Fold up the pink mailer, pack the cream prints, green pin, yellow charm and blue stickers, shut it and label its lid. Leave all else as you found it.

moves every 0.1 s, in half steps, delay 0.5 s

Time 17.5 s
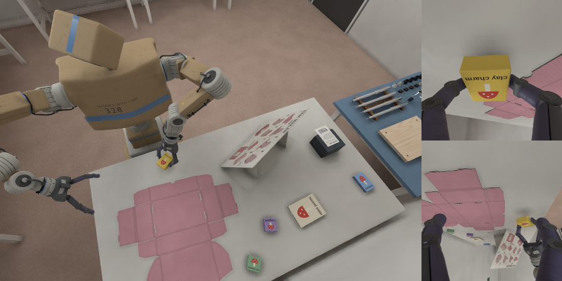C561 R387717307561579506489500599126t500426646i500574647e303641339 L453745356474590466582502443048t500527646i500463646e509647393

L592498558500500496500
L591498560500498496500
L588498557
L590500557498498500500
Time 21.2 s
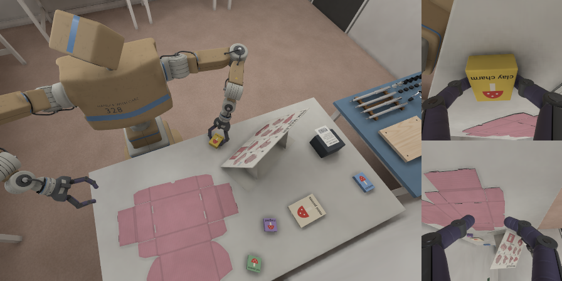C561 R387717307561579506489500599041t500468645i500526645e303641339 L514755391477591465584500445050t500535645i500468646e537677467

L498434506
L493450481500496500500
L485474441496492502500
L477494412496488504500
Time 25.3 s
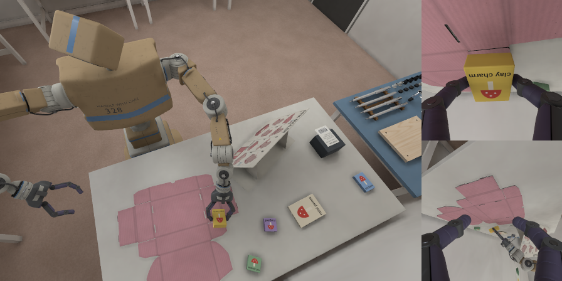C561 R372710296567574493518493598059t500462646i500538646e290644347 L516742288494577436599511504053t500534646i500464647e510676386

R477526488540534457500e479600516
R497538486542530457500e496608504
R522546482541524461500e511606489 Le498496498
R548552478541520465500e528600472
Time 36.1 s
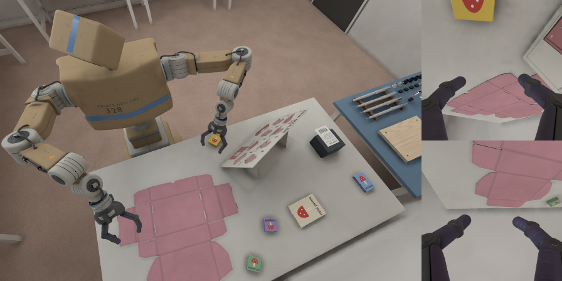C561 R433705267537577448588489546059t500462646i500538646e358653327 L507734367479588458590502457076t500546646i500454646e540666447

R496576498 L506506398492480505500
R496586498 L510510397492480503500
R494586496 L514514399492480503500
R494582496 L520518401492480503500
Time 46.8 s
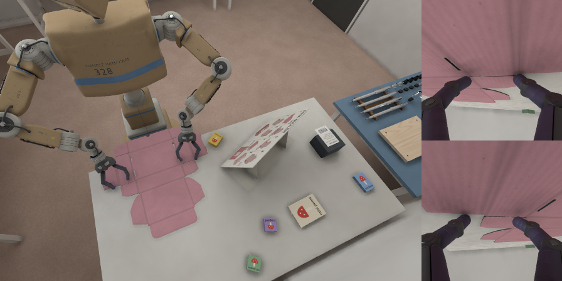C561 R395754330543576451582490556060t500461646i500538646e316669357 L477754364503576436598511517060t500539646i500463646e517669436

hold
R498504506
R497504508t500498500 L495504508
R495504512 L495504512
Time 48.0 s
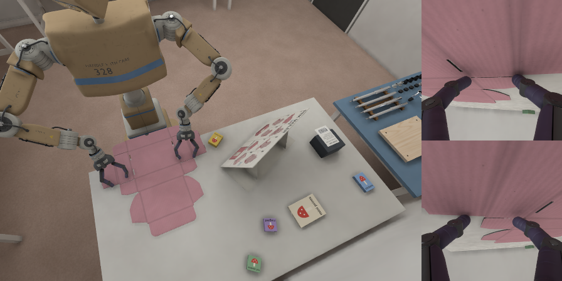C561 R393754333543576452582490556060t500461646i500538646e314669357 L475754367503577436598511517059t500538646i500463646e517669436

R510474481507498485500 L485480517496512496500t500501500
R519478463512494475500t500501500 L470486528495522490500
R520482451515492469500e480490502 L463492535495528486500
R520484449517494465500 L461494537495530486500
R520486449517494465500 L461496535493532485500
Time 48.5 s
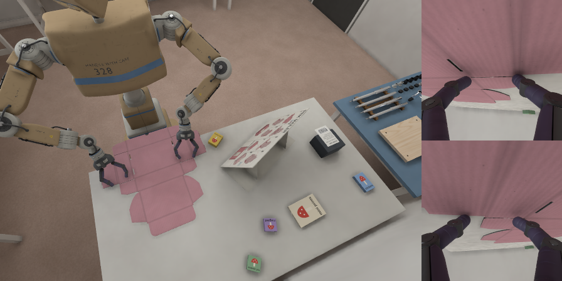C561 R392753334543577452582490556061t500461646i500538646e314668357 L475753367503577436598511517058t500537646i500463646e517668436

R522490452517492467500 L461496535493532485500e505516516
R522492450517492467500 L461498537495530488500e504526524
R520494451517494467500 L461498535495530488500e502528524
R520494451517494465500 L461498535493532485500e502528526
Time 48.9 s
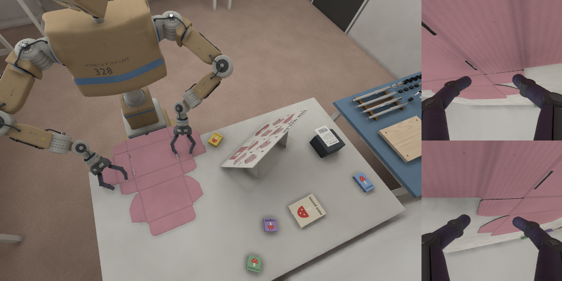C561 R396749327556572459577472557060t500461646i500538646e309666358 L469750372498575434600504502059t500538646i500463646e519667437

R520494451515494467500 L463496535493530485500e500530526
R518494455514494471500 L463498537493530485500e500530526
R513496465512496475500 L461500535493532485500e498532526
R506498480507498485500 L461502535493532485500e494528520
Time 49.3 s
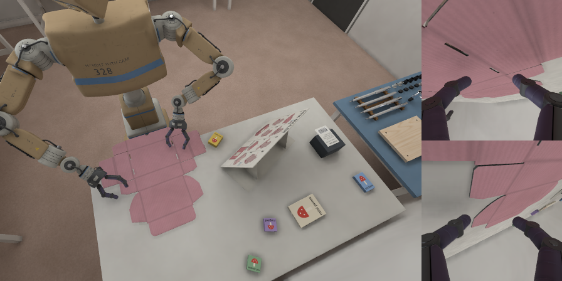C561 R401746316574561471565447555060t500462646i500538646e310669358 L461749380491573432598493479059t500538646i500463646e519670441

L463504535493530485500e491524511
L463508533493530487500e491524513
L468512529493528487500e490528519
L482518519497516492500e493522515
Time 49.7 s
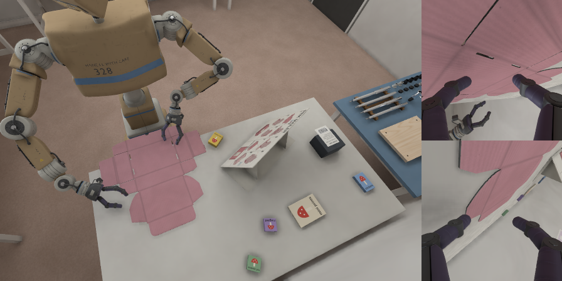C561 R406744305588544482547427550060t500462646i500538646e321678360 L452748388483572432589482458059t500538646i500463646e520676446

L493524507e493516507
R500500502 L500526502e494510502
L500526502
L500526502
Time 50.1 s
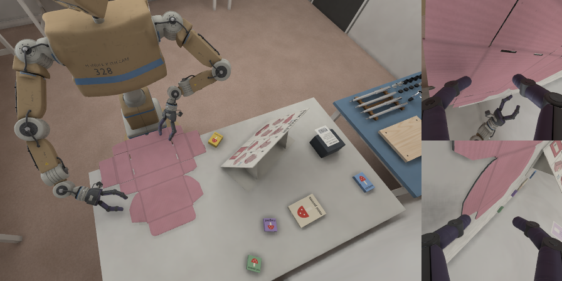C561 R407743303591538484541422548060t500462646i500538646e328683362 L445748394476571434576472442059t500538646i500463646e518682449

L500524502
L500516502i500498501
hold
hold
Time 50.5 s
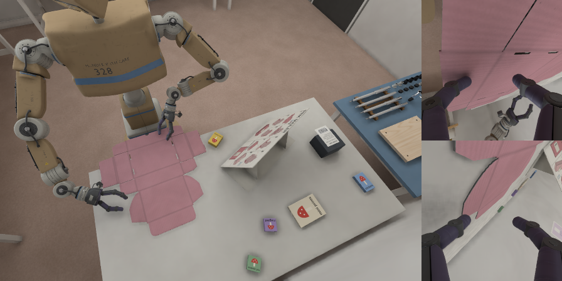C561 R407743303591538484541422548060t500462646i500538646e328683362 L442753397473571435569467435059t500538646i500463646e516686452

hold
R519500512 Li500498500
R540500521
R552500528
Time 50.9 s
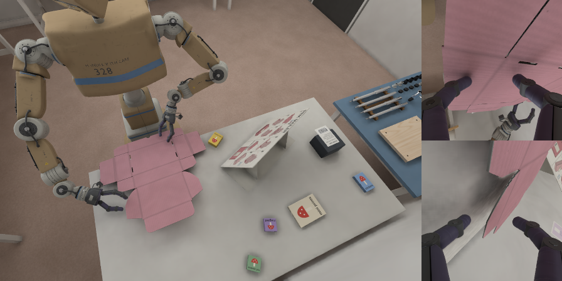C561 R407743303591538484541422548060t500462646i500538646e328683362 L442757397473571435569467435059t500538646i500463646e515688452

R554502528
R550500526
R542500524 L500498502
R525500514 L498480500i500498500
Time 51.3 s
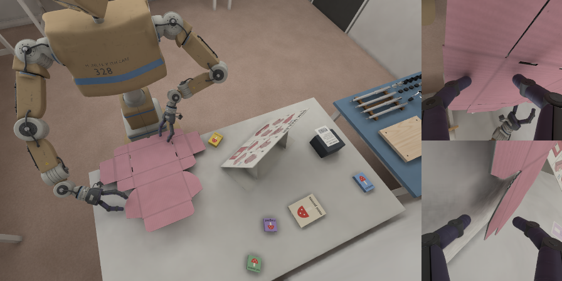C561 R408743303591538484541422548060t500462646i500538646e328682362 L442757397473571435569467435059t500538646i500462647e515688452

R507500507 L498464494500496504500
L496468478501488512500i500499500
L495482463505482518500i500501500
L493494457506478523500
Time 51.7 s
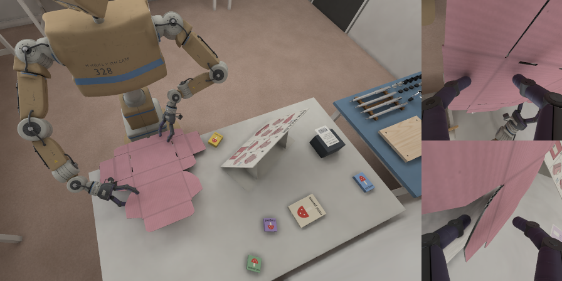C561 R420744309591538484541422548060t500462646i500538646e331683362 L442757397473571435569467435060t500538646i500462647e515688452

L494498453506476525500
L493500457506478525500e490494475
L493502457506478523500e490496475
L495512461504480520500e485506483
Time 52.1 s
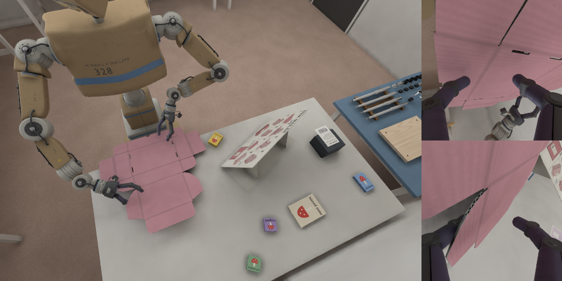C561 R423743310591538484541422548060t500461646i500538646e332683362 L441751395473570434573470438061t500538646i500461647e516685451

L494524469505484518500
L497530484503490510500
R500498504498498500500 L498530494
R497482510490488503500 L500524502
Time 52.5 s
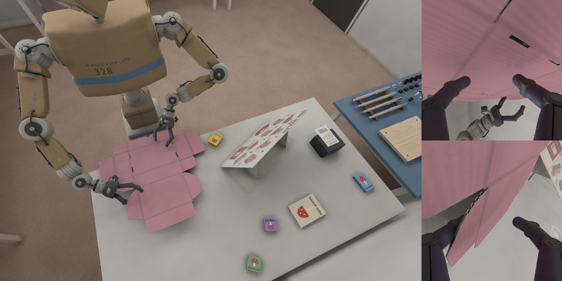C561 R423743310591538484541422548060t500461646i500538646e332683362 L440750385472568433586487451060t500538646i500461647e515684446

R493464515483478507500
R488458521481474507500 Lt500501501
R486458525479472506500 Li500501500
R486462529477472506500
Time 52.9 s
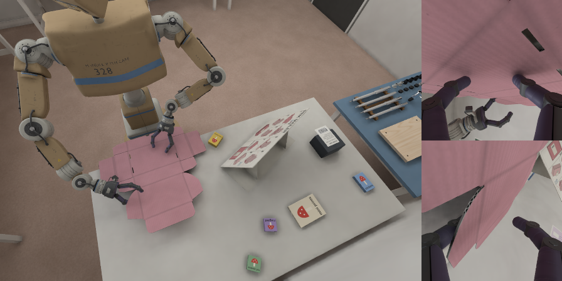C561 R423743310591538484541422548060t500461646i500538646e332683362 L439754377472567431592500462060t500538646i500461647e511686443

R485470531478472504500t500503499
R483474531478472504500
R483476531476474502500
R481480531476474502500t500503500
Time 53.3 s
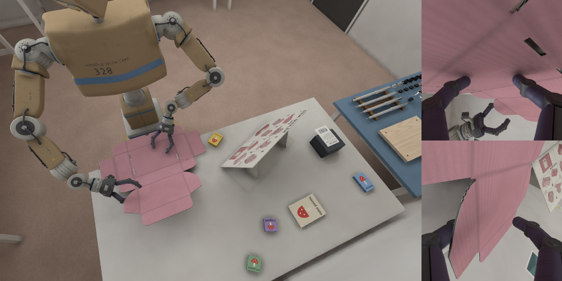C561 R422739313591540490538428558061t500460646i500538646e328677359 L439755377472566430593499462060t500538645i500461647e511687443

R481484531476474502500e491464491 Lt500501501
R481486533476474500500
R481486535476474500500
R479488536476474500500 Li500501501
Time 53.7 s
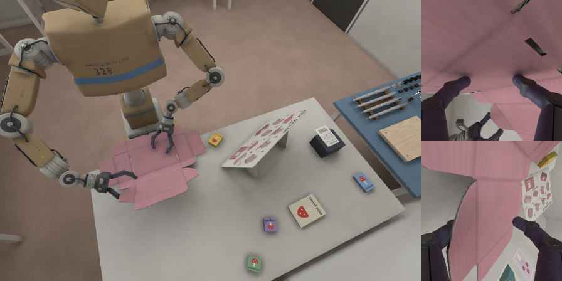C561 R419730320590543503525442578061t500460646i500538646e323668356 L439755377472566430593499462060t500538646i500462646e511687443

R479490538474476502500t500503500
R478494542472480502500e472476502
R476496546470480502500e463482505 Lt500501501
R476500546470482502500t500504500e467484505
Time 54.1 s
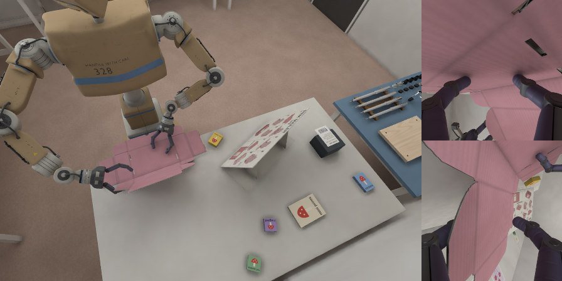C561 R415726327588545512509458591060t500461646i500538646e319661354 L439755377472566430593500462060t500538646i500462646e511687443

R476504548472482502500e467488507
R474508552470480502500e467492509
R474514552472480504500t500503500e467498511
R472520552472480504500e473502510
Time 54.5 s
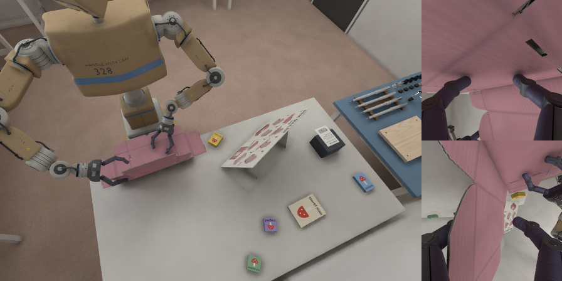C561 R410724335585549518493478597060t500461646i500538646e314655354 L439755377472566431593500462060t500539646i500462647e511687443

R472524550472480504500e475502510
R474528546472480504500t500502500e479512510
R474534544474480504500
R477534538476482502500t500501500
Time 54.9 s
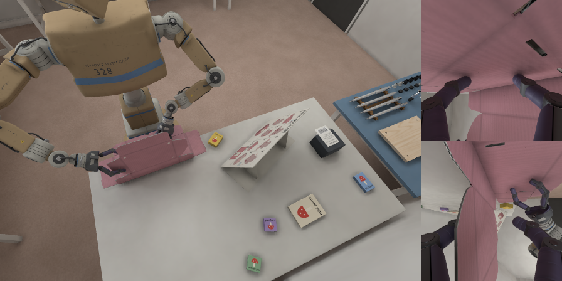C561 R405725345582554518479500598059t500462646i500538646e307652356 L439755377472566431593500462060t500539646i500462647e511687443

R482530529480484502500
R489520517488490503500e494508504
hold
R500502502500500500500
